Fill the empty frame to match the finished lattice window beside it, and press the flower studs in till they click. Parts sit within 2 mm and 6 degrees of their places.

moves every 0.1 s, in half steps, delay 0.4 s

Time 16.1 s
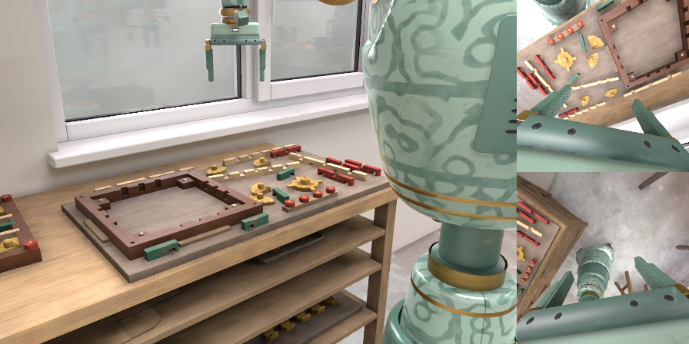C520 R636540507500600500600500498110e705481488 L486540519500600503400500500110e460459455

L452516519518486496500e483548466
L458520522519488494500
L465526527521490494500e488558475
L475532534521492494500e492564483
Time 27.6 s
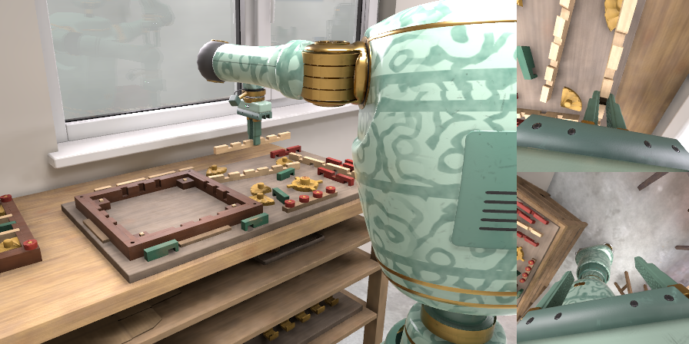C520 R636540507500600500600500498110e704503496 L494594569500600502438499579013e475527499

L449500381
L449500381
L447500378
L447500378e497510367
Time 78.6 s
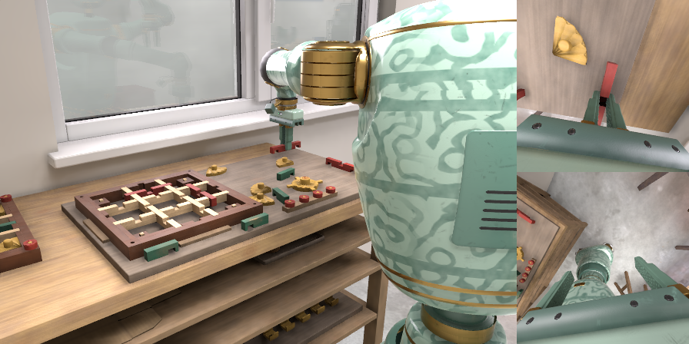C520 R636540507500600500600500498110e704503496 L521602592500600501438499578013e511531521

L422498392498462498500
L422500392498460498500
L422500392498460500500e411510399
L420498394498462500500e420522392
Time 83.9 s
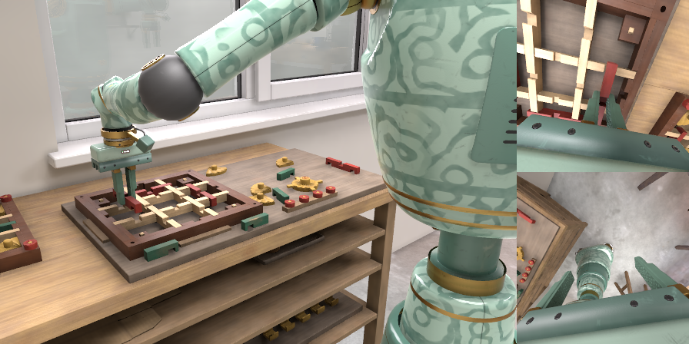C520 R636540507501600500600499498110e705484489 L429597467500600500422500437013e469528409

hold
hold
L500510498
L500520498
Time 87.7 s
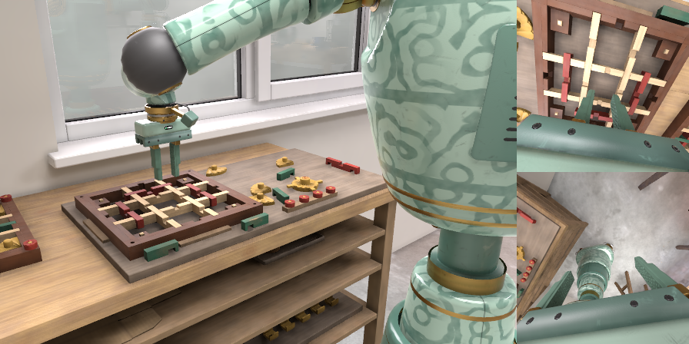C520 R636540507500600500600500498110e705483489 L449588481500600501422500437030e464518410

L612500569498500498500e486424641
L614498571e506446641
L612498571e522476629
L612498573e529504611
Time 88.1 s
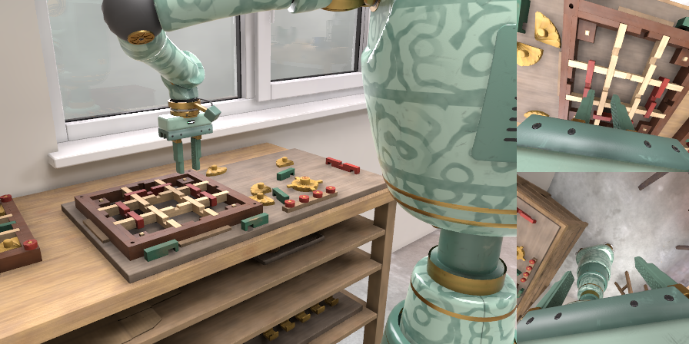C520 R636540507500600500600500498110e705483489 L462587490499600501422500437030e455501422

L612498573e538518604
L612498573e550516607
L609498575502502500500e560510606
L607498575e570504603
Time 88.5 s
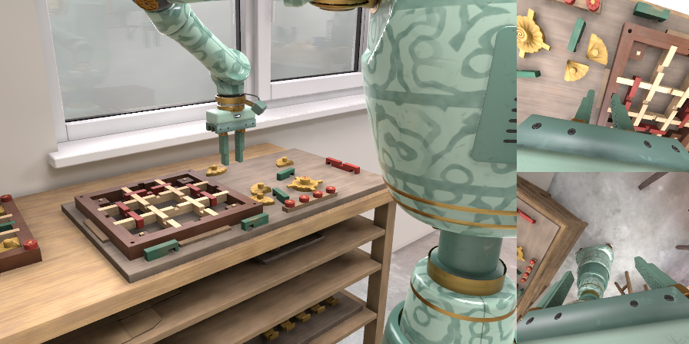C520 R636540507500600500600500498110e705484489 L486587506499600500422499437030e455489452

L608498573
L607496575
L609498575
L610502573
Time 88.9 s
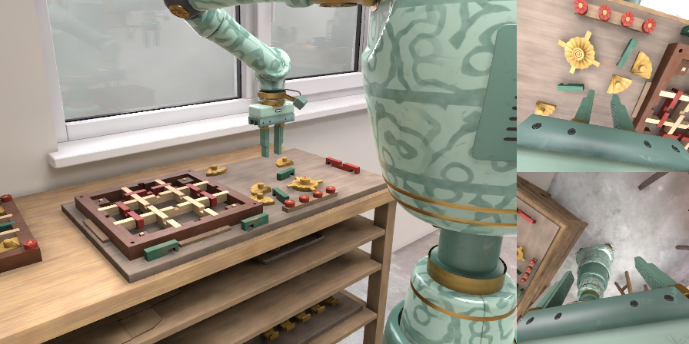C520 R636540507500600500600500498110e705483489 L510587522500600500422500438030e466492476

L608514573
L604530572
L594544563
L575548553
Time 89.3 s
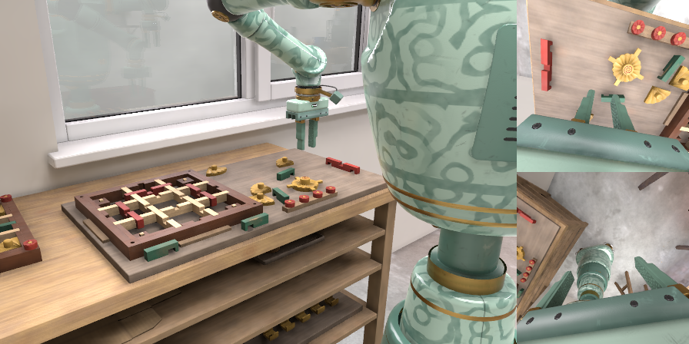C520 R636540507500600500600500498110e705483489 L534587538500600500422500438030e485494496

L545542532
L517530516
L501514506
hold
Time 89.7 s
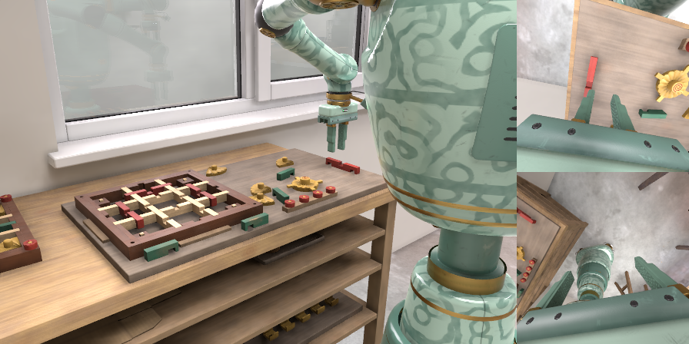C520 R636540507500600500600500498110e705483489 L556595553500600499422500438030e509503507

L498500500
hold
L498502500
L498512502500502500500
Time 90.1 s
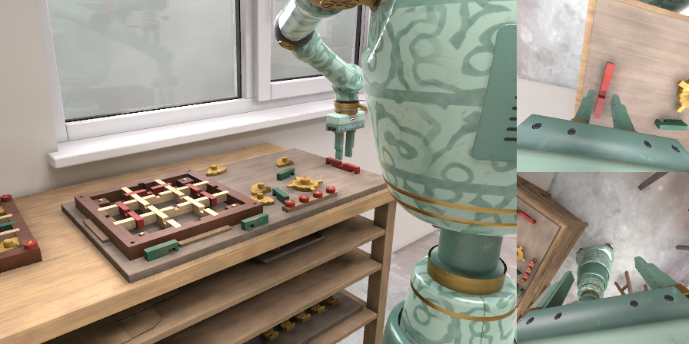C520 R636540507500600500600500498110e705483489 L560600556500600500422500438030e520509508

L498524504
L498530502
L498528500502500500500
L500518500
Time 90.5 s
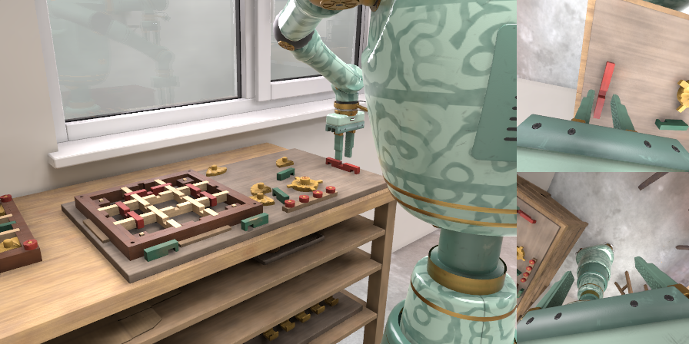C520 R636540507500600500600500498110e705483489 L560601556500600501421500438030e520509508

L500508500500500500470
hold
hold
hold
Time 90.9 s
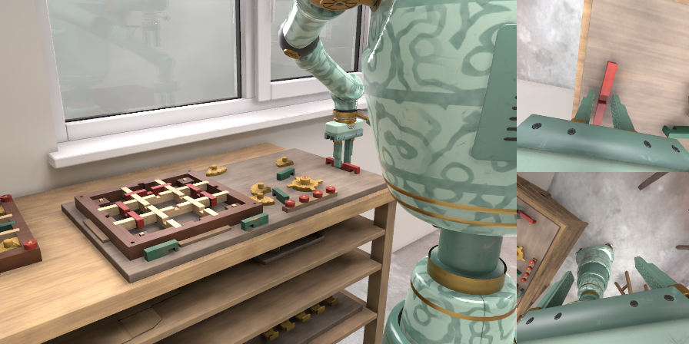C520 R636540507500600500600500498110e705483489 L560607557500600501421501439030e523514506

L500496498
L500486498
L498472498e483474506
L492458495500504500500e473462509
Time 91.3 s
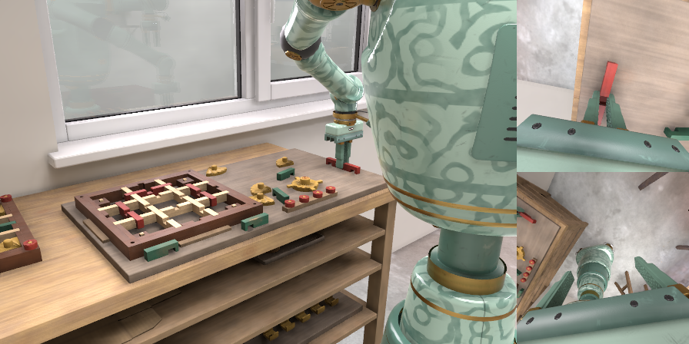C520 R636540507500600500600500498110e705483489 L560607557500600501421500439013e523515506

L485450485500508500500
L461450464500516500500
L437460442498526500500
L417476424498536500500
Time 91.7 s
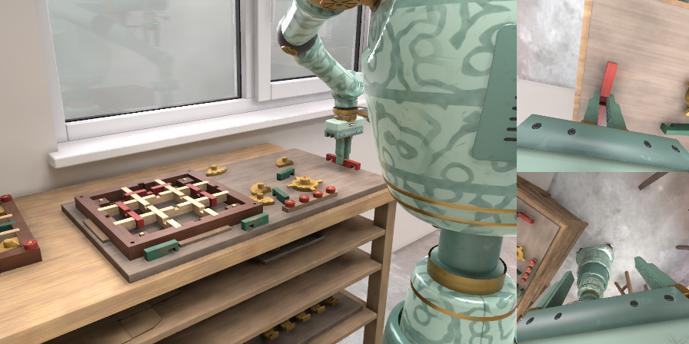C520 R636540507500600500600500498110e705483489 L560603556500600501421501439013e522512507

L408492415498540500500
L404498410498542500500
L404500410498544500500
L402500410498544500500
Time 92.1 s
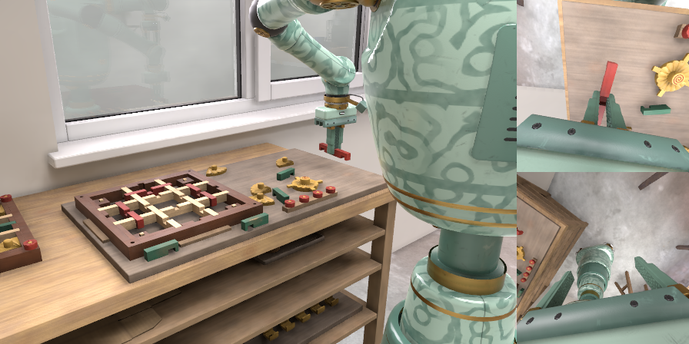C520 R636540507500600500600500498110e705483489 L550594547500600502412501452013e506502506

L404500410498542502500e415486422
L404500408498542502500e422484414
L404500410500544500500e425488400
L404502410500544500500e430492389
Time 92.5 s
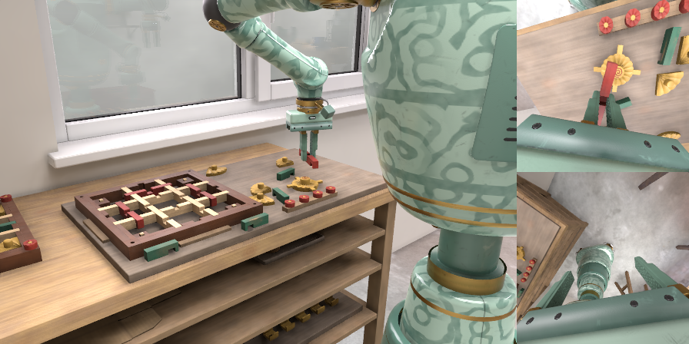C520 R636540507500600500600500498110e705483489 L530593528501600501402501482013e483499494

L404500410498542500500e441494380
L404500412498542500500
L404500412500542502500
L406500413502542502500
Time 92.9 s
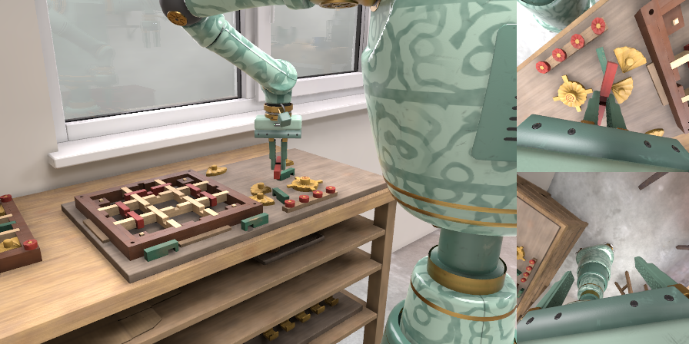C520 R636540507500600500600500498110e705483489 L509593509501600501401501515013e465496474

L406500413500542500500
L406500413500542500500
L410502417500542500500e504478398
L421512428500536502500
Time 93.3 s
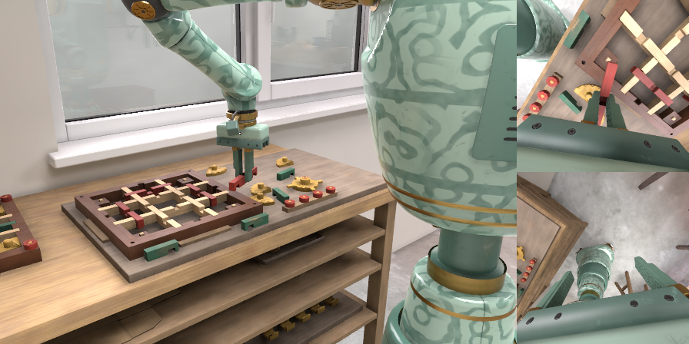C520 R636540507500600500600500498110e705483489 L488593489500600501411500545013e455493448

L437520442500530502500
L461522464500518500500
L483520484500508500500
L496512498
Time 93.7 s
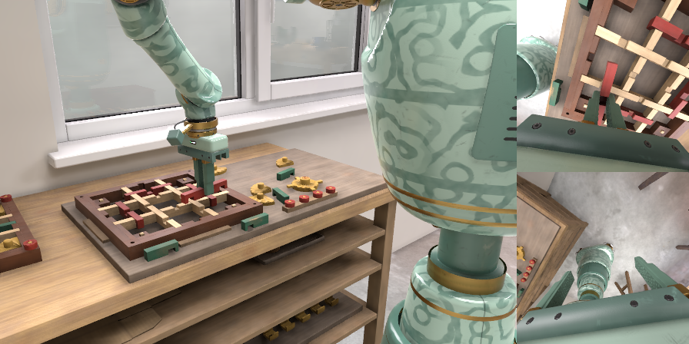C520 R636540507500600500600500498110e705483489 L468594470501600500428500570013e454488423

L500504500
hold
hold
hold
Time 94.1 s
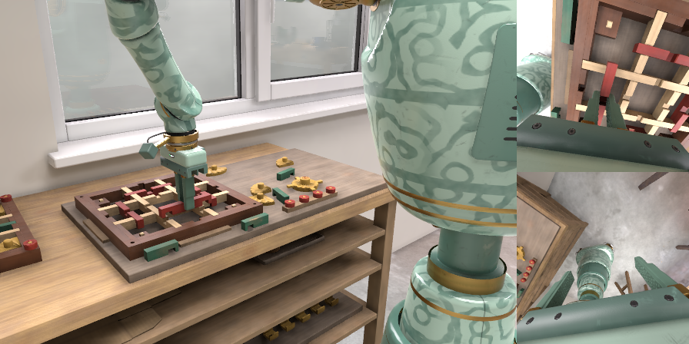C520 R636540507500600500600500498110e705483489 L461599463500600500437500578013e454486419

hold
L502500500
hold
L502500500
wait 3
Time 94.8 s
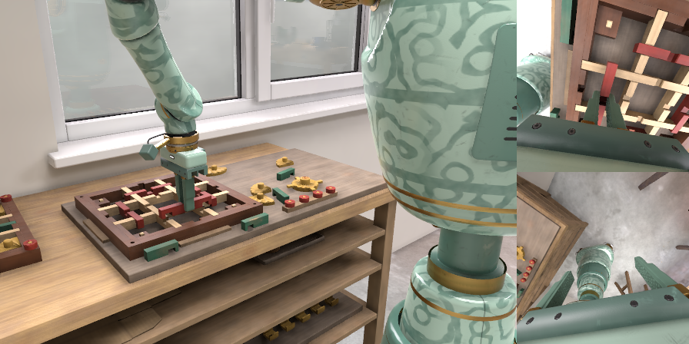C520 R636540507500600500600500498110e705483489 L461599464500600500437500578013e454487419

L498502502500502502500
L496504504e498496516
L498508502e498496524
L500512500
L500514500
L500516500
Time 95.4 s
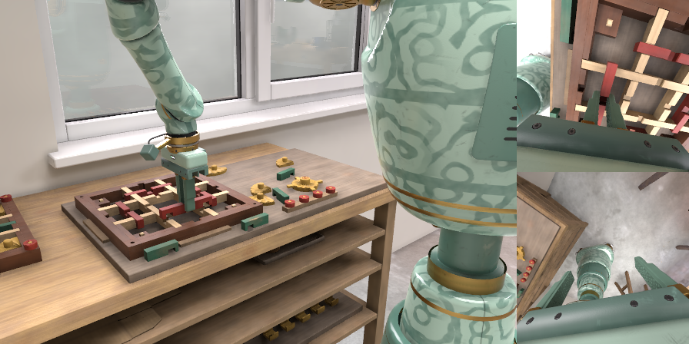C520 R636540507500600500600500498110e705483489 L461599464500600500437499578013e454487420

L500516498
L500514500e500502520
L500512500
L500508498
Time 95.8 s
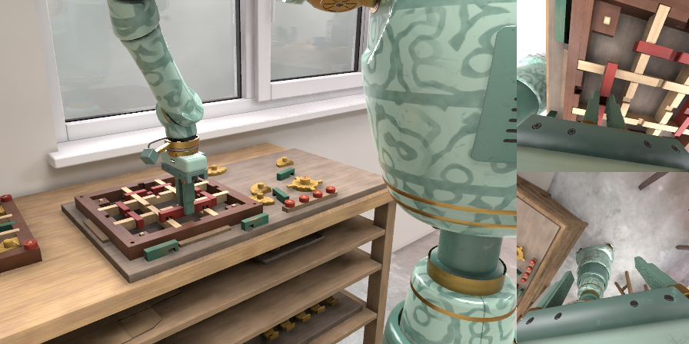C520 R636540507500600500600500498110e705483489 L460602464499600500438499578013e454487424

L500504498
hold
hold
L500502500500500500515
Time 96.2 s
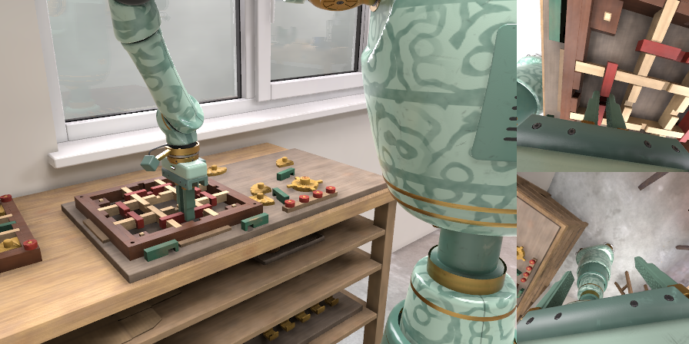C520 R636540507500600500600500498110e705483489 L460605464499600500438499578013e453488428

hold
hold
hold
L500492498
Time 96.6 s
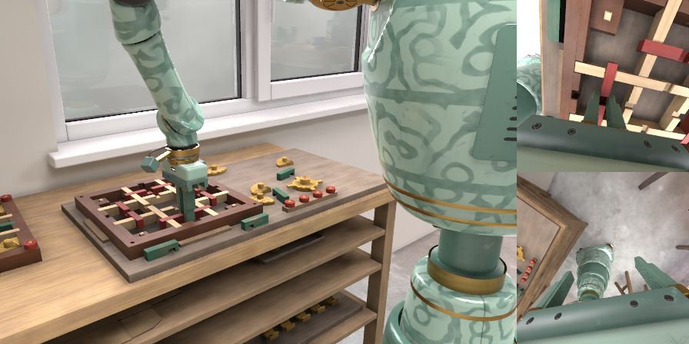C520 R636540507500600500600500498110e705483489 L460605464499600500438499578013e453488428

L500482498
L506470501
L516460500
L542460498
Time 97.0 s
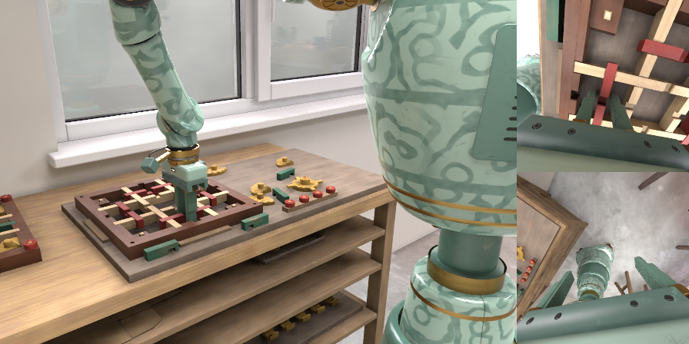C520 R636540507500600500600500498110e705483489 L460606464499600500438499578028e453488429

L575470495
L601482496500498500500
L617492495
L613502495
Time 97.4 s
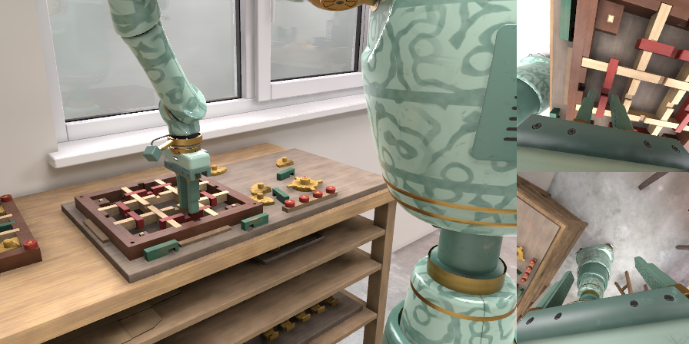C520 R636540507500600500600500498110e705483489 L463599464499600500438499578028e454485424

L597512495500498498500
L569518497
L536520497
L514516497
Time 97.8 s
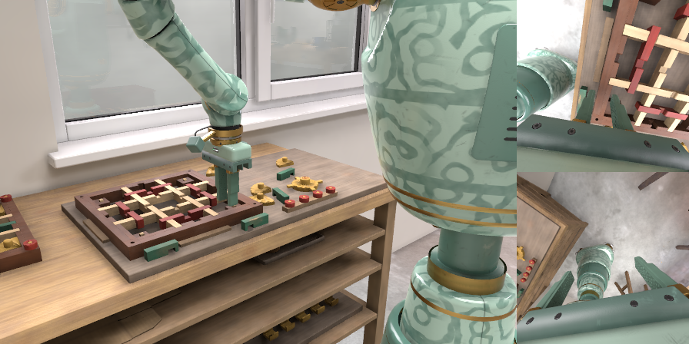C520 R636540507500600500600500498110e705483489 L486596463499600500437499578028e453486426

hold
hold
hold
hold
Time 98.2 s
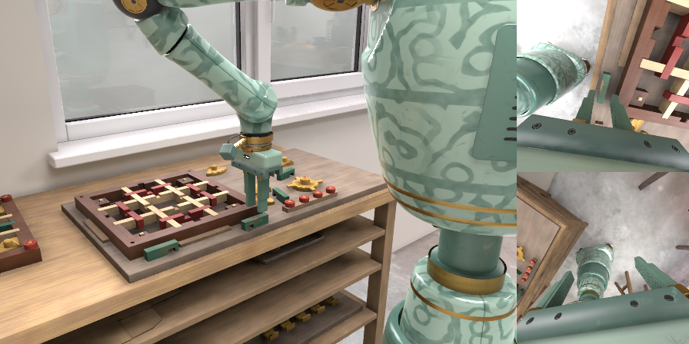C520 R636540507500600500600500498110e705483489 L498600463499600501437499578028e453493438

L500514502
L500526502500500502500
L498532502
L500530500
L500520500
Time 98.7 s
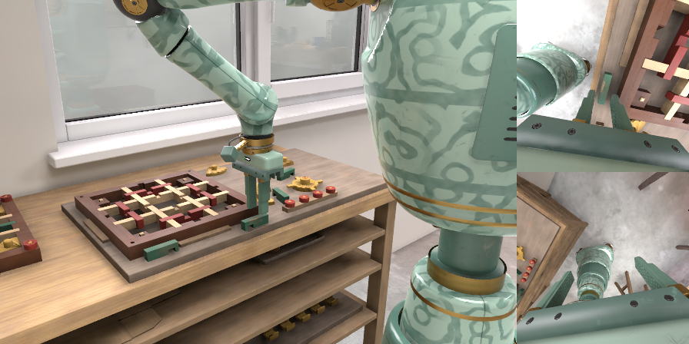C520 R636540507500600500600500498110e705483489 L498600463500600501437499577028e454493439

L500508500500500500472
L500502498
hold
hold
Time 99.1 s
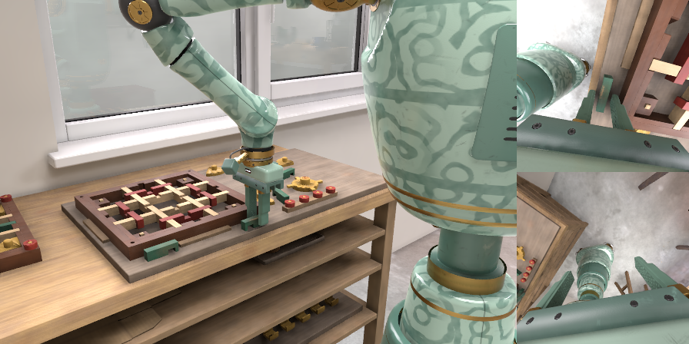C520 R636540507500600500600500498110e705483489 L498607464499600500437499577028e455497445

L500498498
L500490498
L500476500
L498462504
L491452511
L475452532
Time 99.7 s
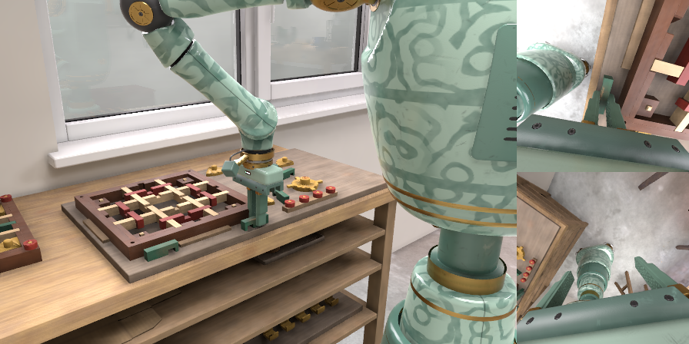C520 R636540507500600500600500498110e705483489 L498608463499600500437499577013e455498445

L457458554
L439474574
L427488589500502500500
L424496597
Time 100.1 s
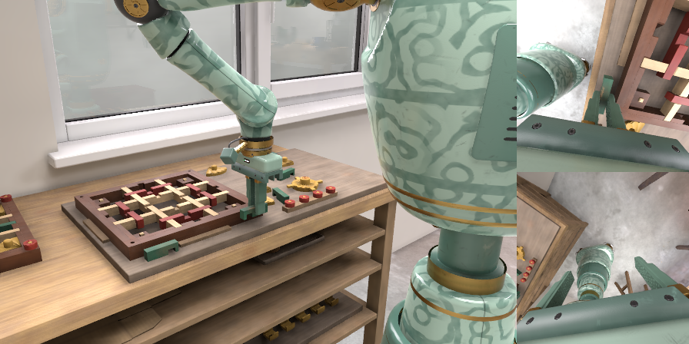C520 R636540507500600500600500498110e705483489 L497600464499600500437499577013e454493439

L425500595
L436510580500500500500
L450520561
L470524537
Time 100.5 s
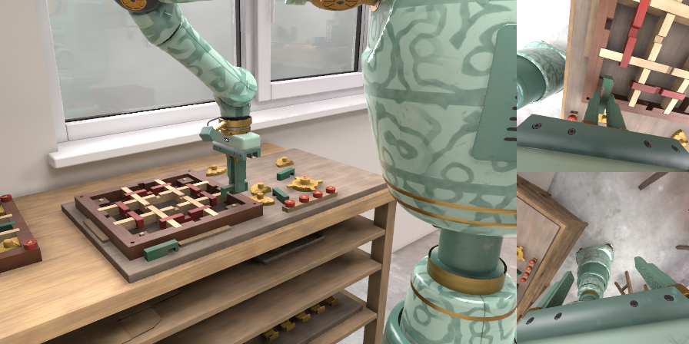C520 R636540507500600500600500498110e705483489 L485594480499600500437500578013e453490436

L486520517
L496512502
hold
L500500498
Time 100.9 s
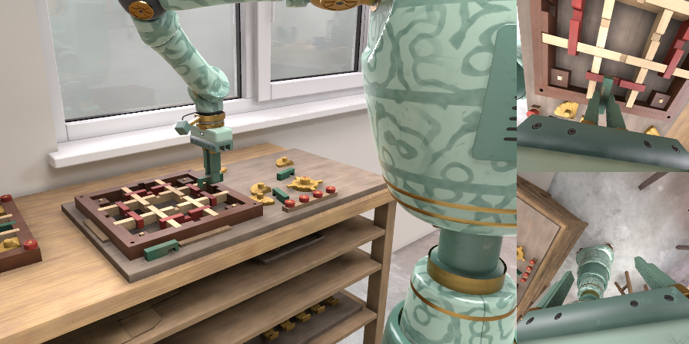C520 R636540507500600500600500498110e705483489 L470596497500600499437500578013e454493445

hold
hold
hold
hold
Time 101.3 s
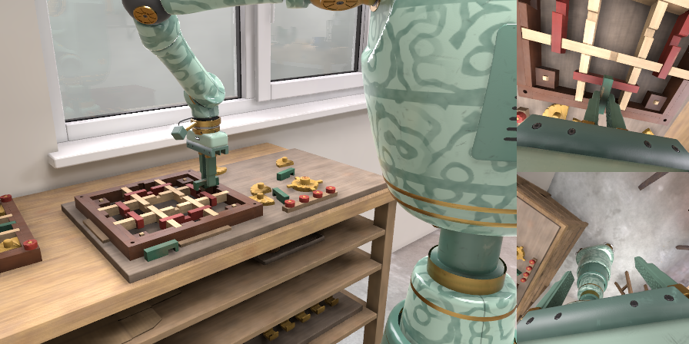C520 R636540507500600500600500498110e705483489 L469599499499600500437500578013e455495448

L500498498
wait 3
L500504500500502500500
L500508502
L500508502
L500510502
L500512500
L502514500
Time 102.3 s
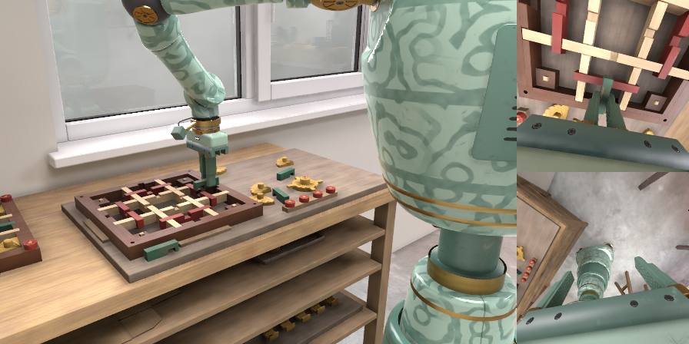C520 R636540507500600500600500498110e705483489 L469599499499600500438500578013e455495448

L500516498
L500516498
L500514498
L500510500
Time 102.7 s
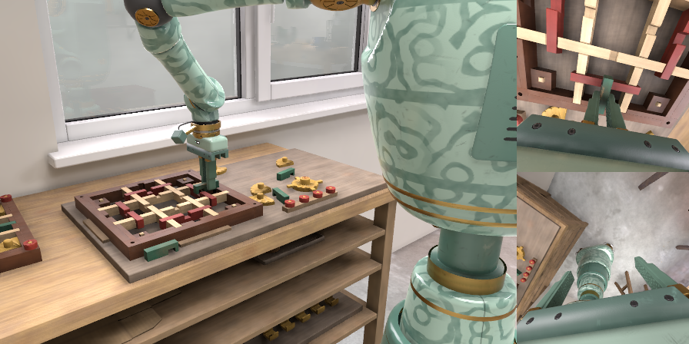C520 R636540507500600500600500498110e705483489 L468602500499600500438500578013e455496450

hold
L500502500
hold
hold
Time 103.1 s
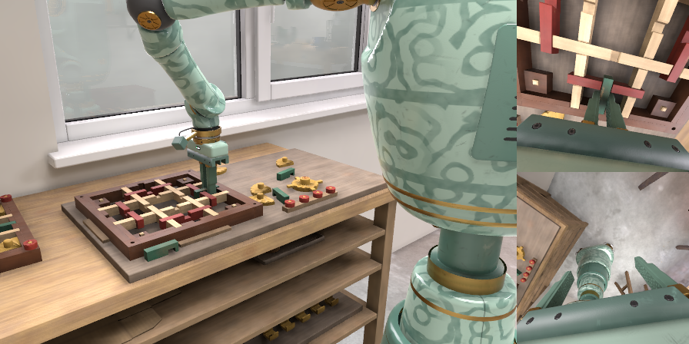C520 R636540507500600500600500498110e705483489 L469605500499600500438500578013e456497451

L500500500
hold
hold
hold
L500500500500500500517
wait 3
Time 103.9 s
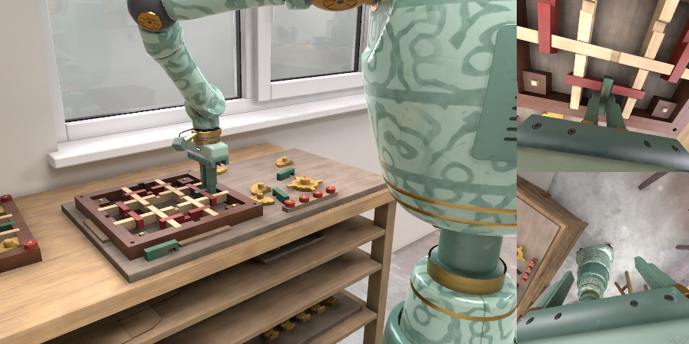C520 R636540507500600500600500498110e705483489 L469605500499600500438500578013e456498452

L500496498
L500486498
L502476502
L508464505
L519460514502498500500
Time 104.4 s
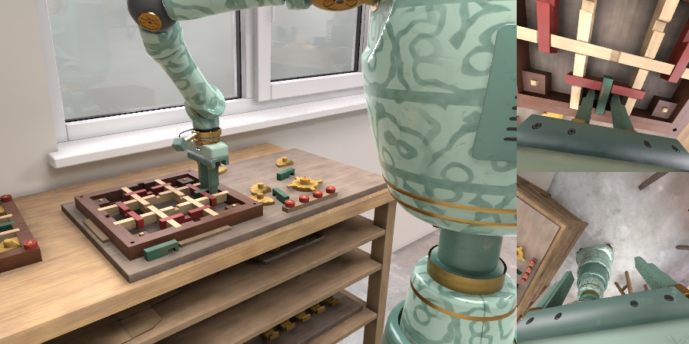C520 R636540507500600500600500498110e705483489 L469605500499600500438500578030e456498452

L543468532500496500500
L567478551500492500500
L586490565500490500500
L596498569500490500500
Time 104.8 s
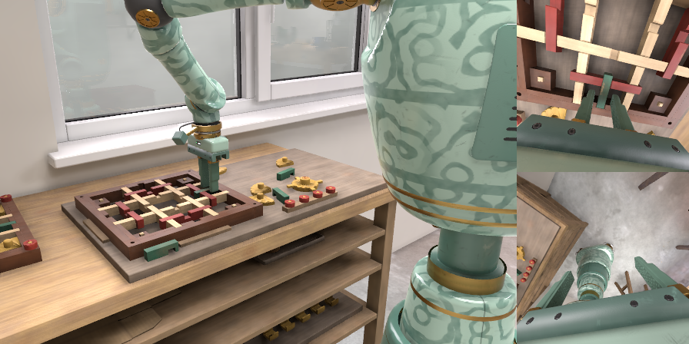C520 R636540507500600500600500498110e705483489 L469601500499600500438500578030e455496449

L599498574500488500500
L597498574500488500500e550520589
L598500572500490500500e556516588
L592502567500490500500
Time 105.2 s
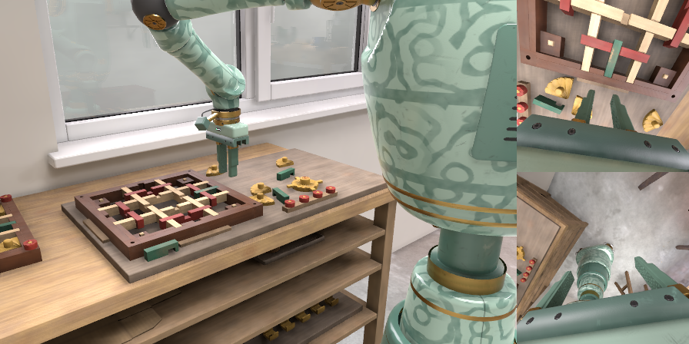C520 R636540507500600500600500498110e705483489 L482596510499600500434499575030e458498457

L577510558502492498500
L556516542502494498500
L532520523
L511516509
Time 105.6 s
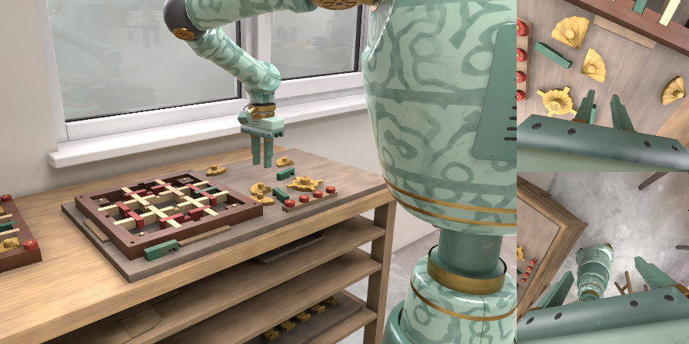C520 R636540507500600500600500498110e705483489 L504596527499600500427500569030e468503477

L502508500
hold
hold
L498512500
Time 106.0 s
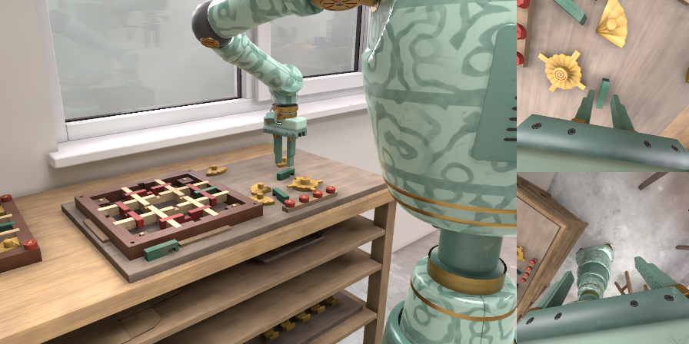C520 R636540507500600500600500498110e705483489 L517599536500600500424500565030e478507487

L498526500
L500530500
L500528500
L500518500
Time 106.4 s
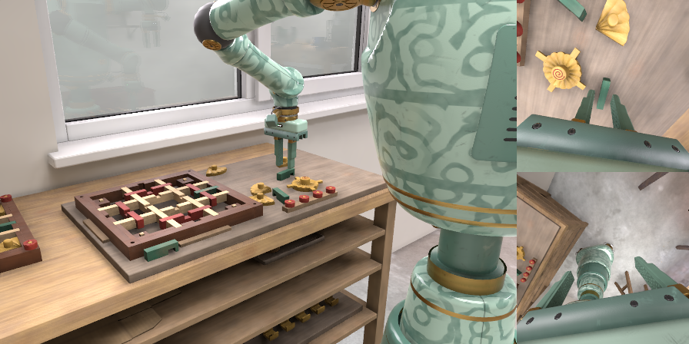C520 R636540507500600500600500498110e705483489 L517600537500600501424500565030e479508488

L500508500502500502470
hold
hold
hold
